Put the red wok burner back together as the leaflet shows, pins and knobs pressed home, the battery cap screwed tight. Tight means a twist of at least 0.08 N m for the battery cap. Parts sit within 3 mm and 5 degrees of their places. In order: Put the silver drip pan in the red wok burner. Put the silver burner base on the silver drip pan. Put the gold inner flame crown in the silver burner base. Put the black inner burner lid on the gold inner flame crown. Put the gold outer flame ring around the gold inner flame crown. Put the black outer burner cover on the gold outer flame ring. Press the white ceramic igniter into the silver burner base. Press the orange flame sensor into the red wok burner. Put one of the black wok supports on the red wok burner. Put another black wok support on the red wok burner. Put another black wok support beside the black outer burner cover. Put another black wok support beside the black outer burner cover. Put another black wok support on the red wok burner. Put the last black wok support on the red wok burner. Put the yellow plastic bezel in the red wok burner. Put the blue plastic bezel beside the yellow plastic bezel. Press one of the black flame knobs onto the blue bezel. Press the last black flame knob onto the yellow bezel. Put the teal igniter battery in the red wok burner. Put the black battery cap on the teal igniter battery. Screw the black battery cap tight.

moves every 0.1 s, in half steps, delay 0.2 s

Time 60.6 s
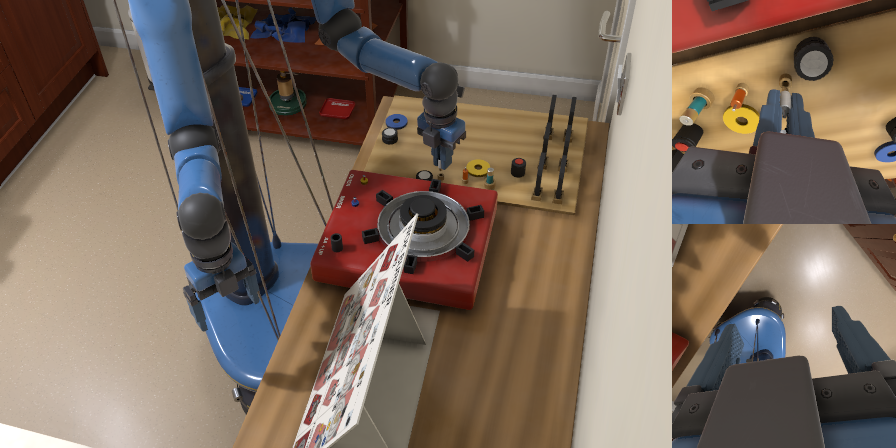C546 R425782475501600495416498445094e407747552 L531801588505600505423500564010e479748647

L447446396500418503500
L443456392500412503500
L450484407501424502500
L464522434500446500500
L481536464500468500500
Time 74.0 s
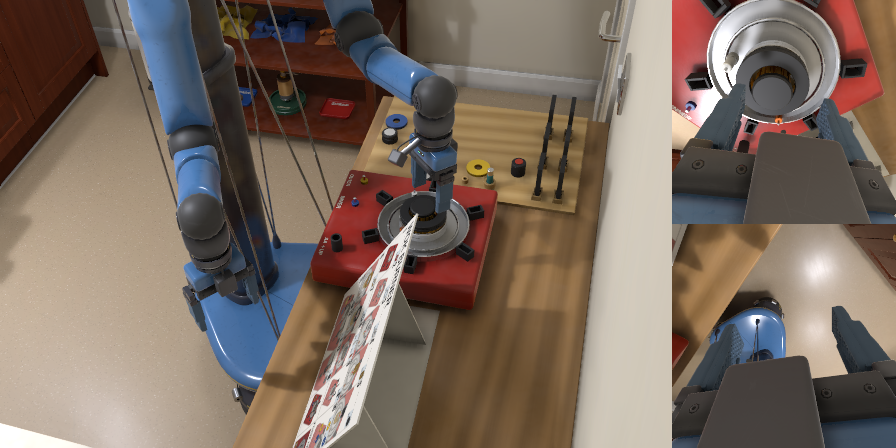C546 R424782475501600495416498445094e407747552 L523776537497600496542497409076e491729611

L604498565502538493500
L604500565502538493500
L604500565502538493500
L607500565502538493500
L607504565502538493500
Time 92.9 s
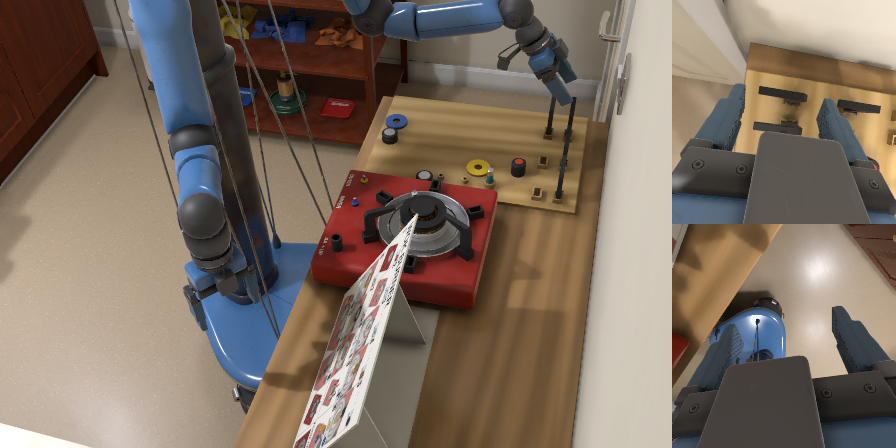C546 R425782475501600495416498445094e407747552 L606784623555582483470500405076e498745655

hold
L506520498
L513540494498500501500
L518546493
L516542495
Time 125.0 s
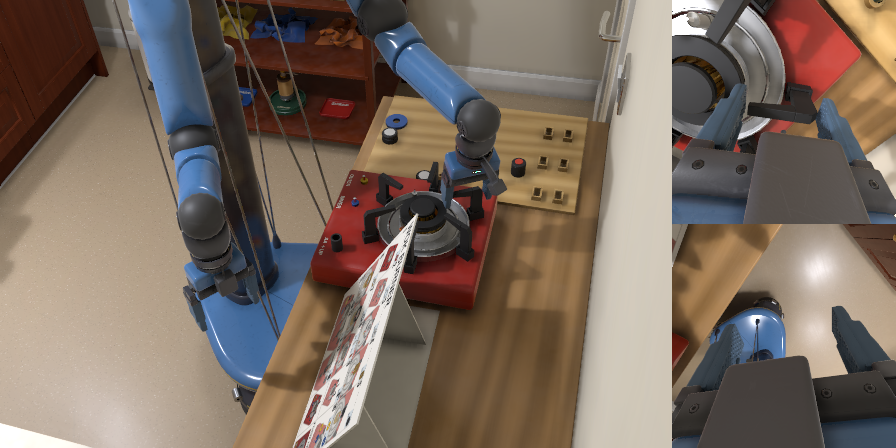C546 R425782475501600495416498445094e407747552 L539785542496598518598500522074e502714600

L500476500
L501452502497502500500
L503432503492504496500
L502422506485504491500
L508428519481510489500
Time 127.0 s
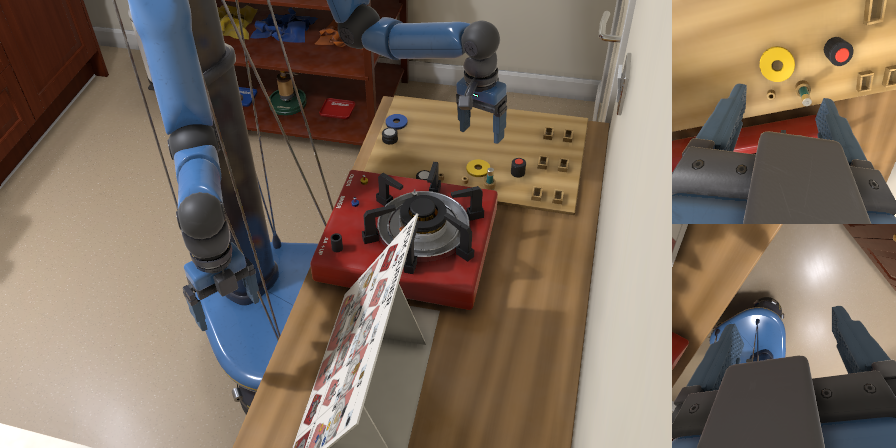C546 R425782475501600495416498445094e407747552 L553786593505600496578493438074e490745644

L498526501
hold
hold
hold
hold
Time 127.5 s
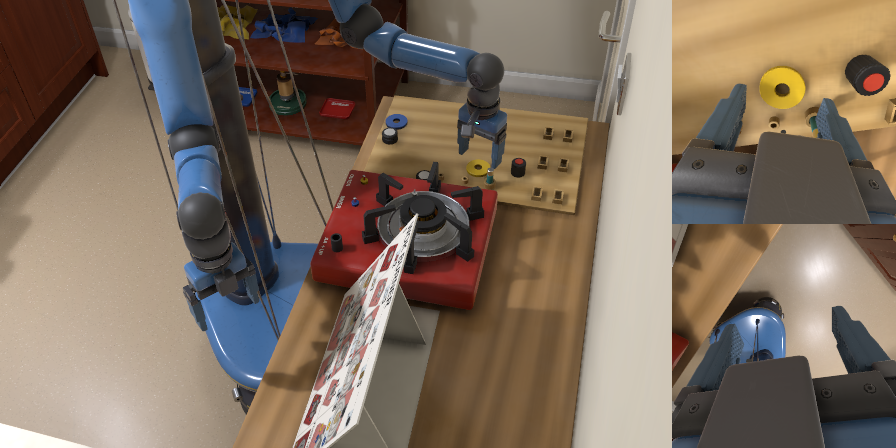C546 R425782475501600495416498445094e407747552 L553804594500600500578500437074e491745644

L498518501500500500492
L497538503
L497540503
L500532500
L500518500
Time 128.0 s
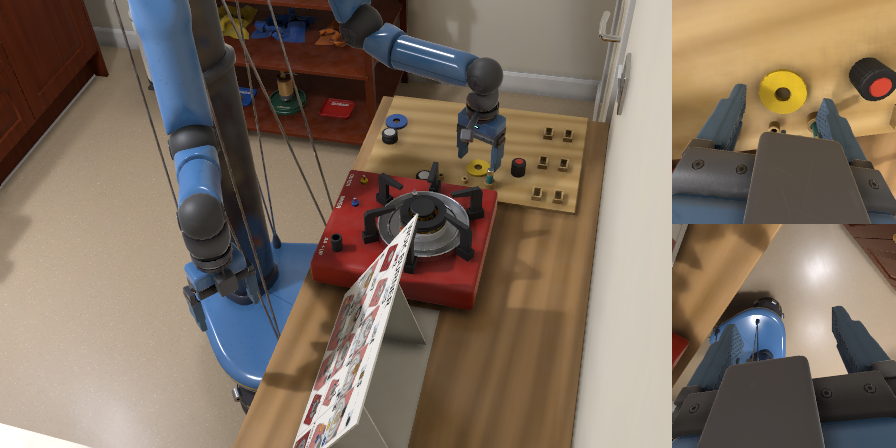C546 R425782475501600495416498445094e407747552 L552808594500600500578500437074e491745644

hold
hold
hold
hold
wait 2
L500500500499500498460
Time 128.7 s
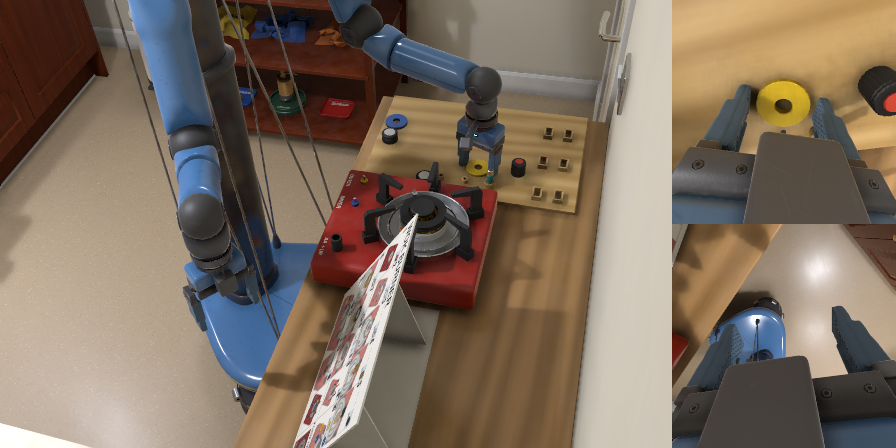C546 R425782475501600495416498445094e407747552 L552812594500600500578500437066e491745644

L500500500499500498460
L500498500500500500460
hold
L500500500500500500460
L500500500500500500490
L500494500500500500490
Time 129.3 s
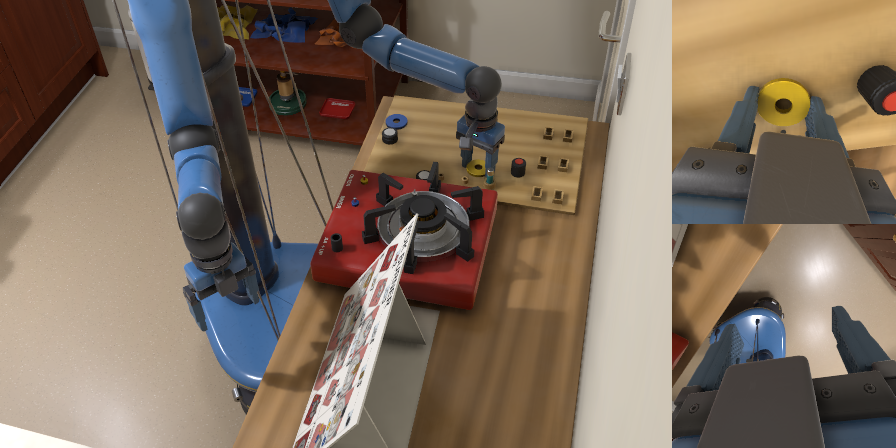C546 R425782475501600495416498445094e407747552 L552812594500600500578500437050e491745644

L498462501500500500490
L494424499500502500500
L481398495500510500500
L463390489501520502500
L426418478501538502500
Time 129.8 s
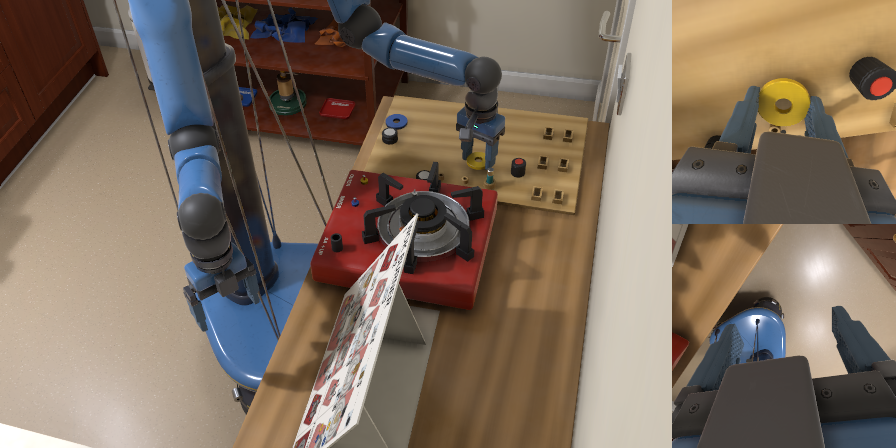C546 R425782475501600495416498445094e407747552 L552804593501600500577499437049e490745644

L393456466500554500500
L377484463500564500500
L373494461499566498500
L372500460497566500500
L372502460498566501500
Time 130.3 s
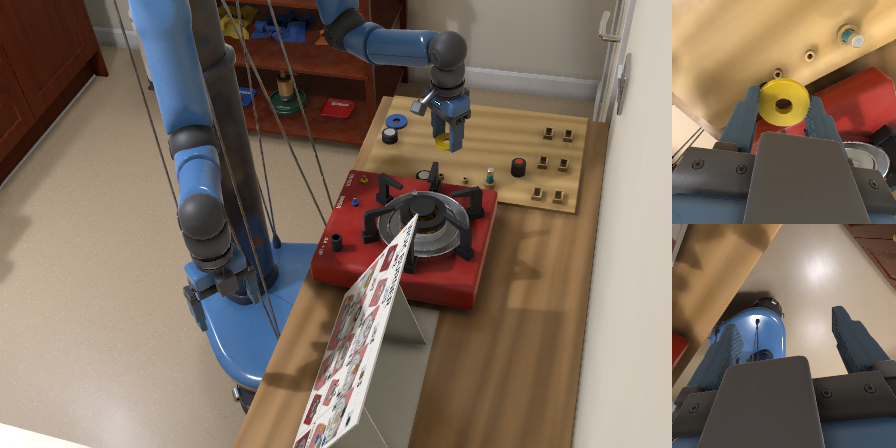C546 R425782475501600495416498445094e407747552 L530786587501600499547499412049e480748647

L372502462501568502500
L377508463501564502500
L404526470501550502500
L435540480503534503500
L468530492501518502500
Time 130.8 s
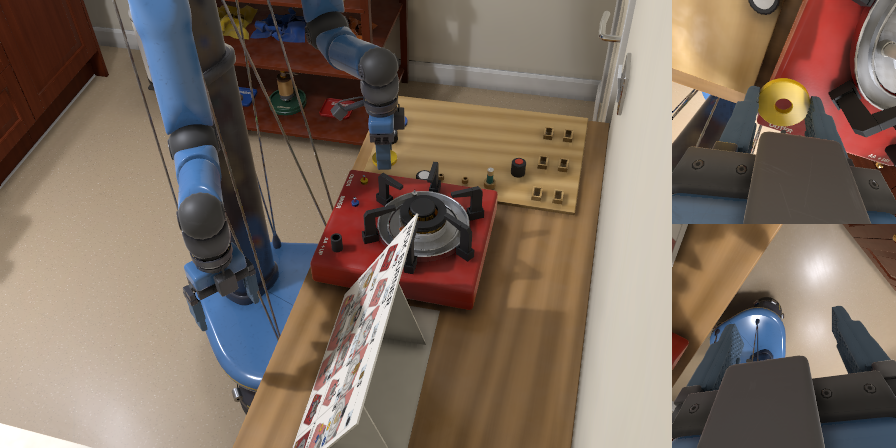C546 R425782475501600495416498445094e407747552 L496786576501600498487499401049e471750650

L490510498
hold
L500500500
L500502500
L500512500
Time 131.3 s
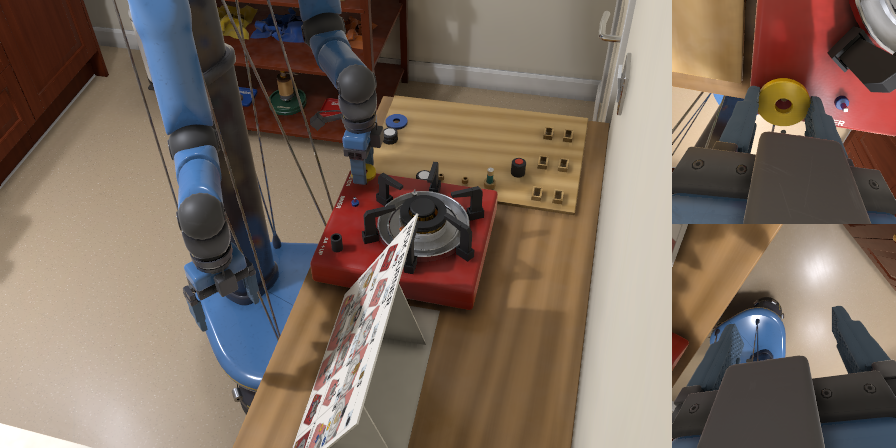C546 R425782475501600495416498445094e407747552 L488792574500600499472500404049e469750650

L502522499501500502500
L502528499
L500528500
L498518501
hold
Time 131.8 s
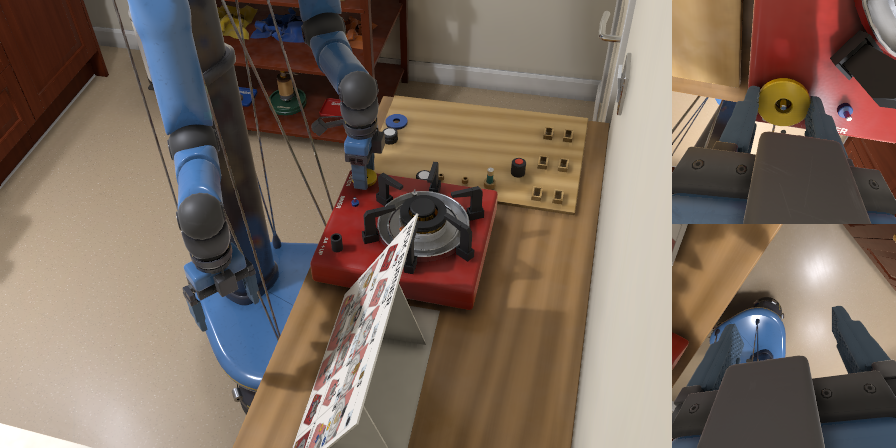C546 R424782475501600495416498445094e407747552 L488796573500600500472500404049e469750650

hold
hold
L500504500500500500510
hold
hold
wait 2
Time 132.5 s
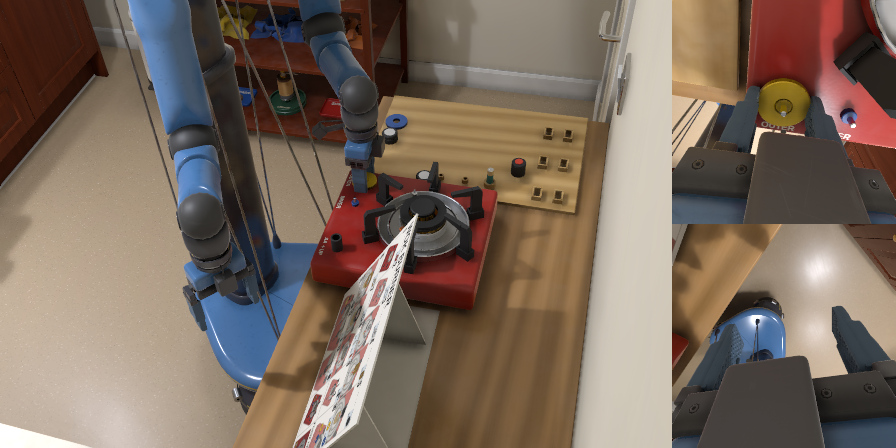C546 R424782475501600495416498445094e407747552 L488798574500600500472500404049e469750650

hold
L501484502
L503450507500502500500
L511436532496510498500
L522452572495524497500
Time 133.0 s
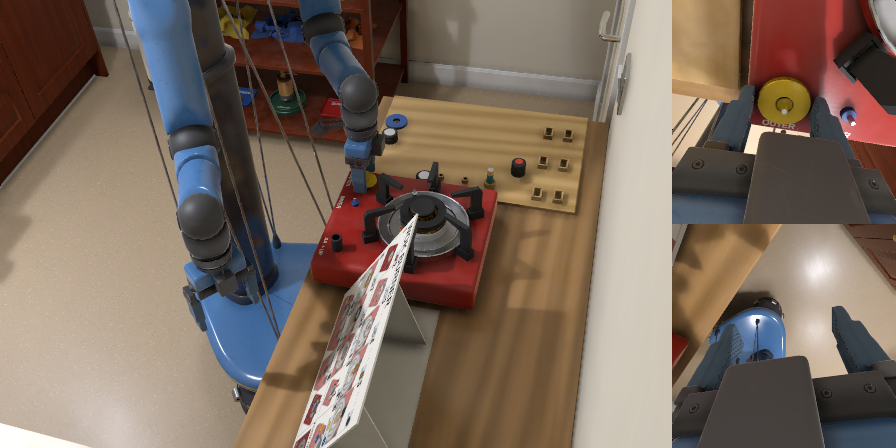C546 R425782475501600495416498445094e407747552 L488796574500600500471500404059e469750650

L532474603496532498500
L536490618499536498500
L536498620500538497500
L536502620503538497500
L536510618507536499500
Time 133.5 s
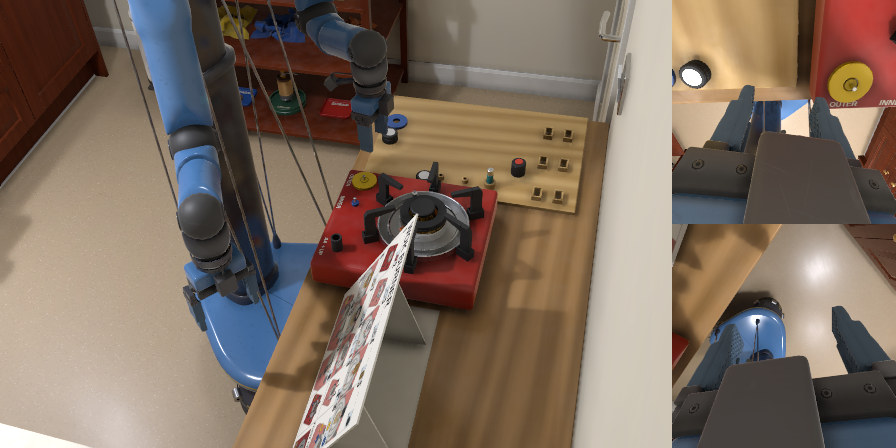C546 R425782475501600495416498445094e407747552 L495787597501600496448497415059e465751667

L533522614507536502500
L534536612506536501500
L533552607503534497500
L527560591502528499500
L519560567502520499500
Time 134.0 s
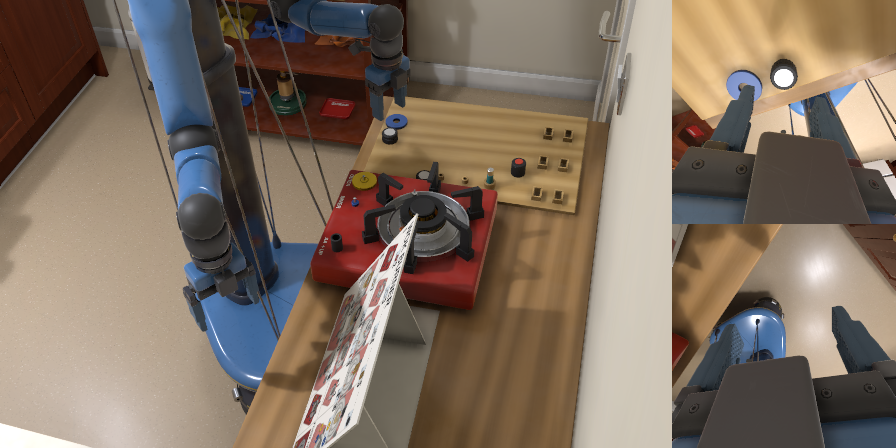C546 R425782475501600495416498445094e407747552 L504791625499600499424499435059e449748681

L513546541502514499500
L505524519
hold
hold
hold
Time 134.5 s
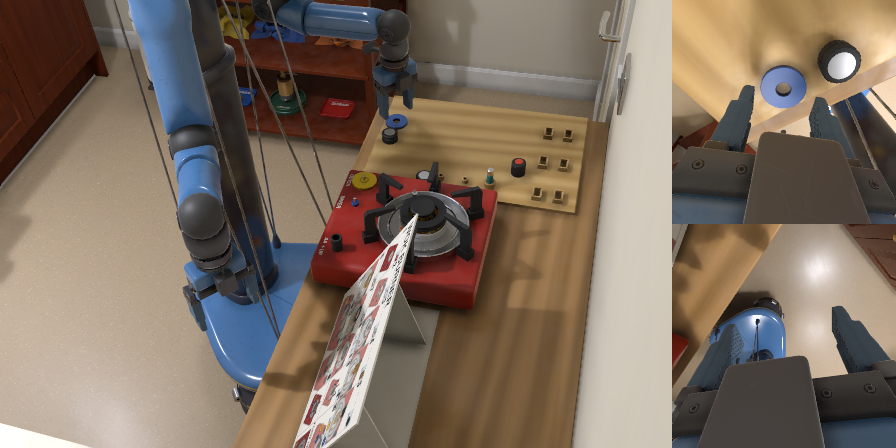C546 R425782475501600495416498445094e407747552 L508804641500600500414499449059e438745679

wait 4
L501498502500500500507
hold
L500500500
hold
hold
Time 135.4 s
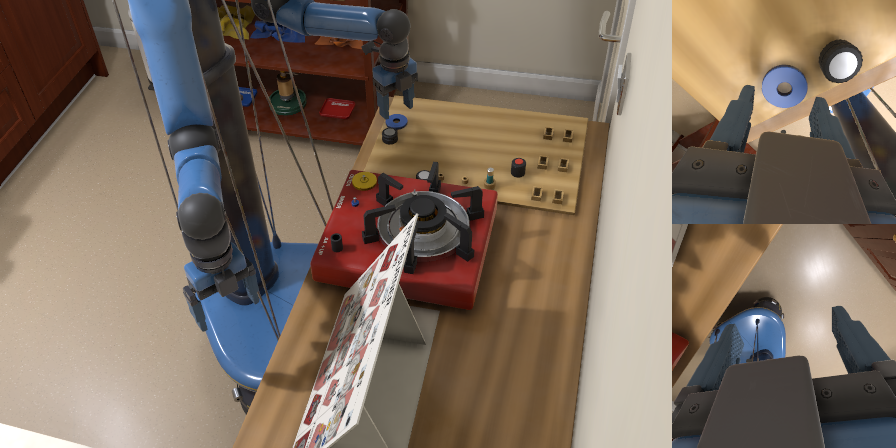C546 R425782475501600495416498445094e407747552 L509804641500600500414500449059e438745679

hold
L500510500
L500528500
L500538500
L500536500
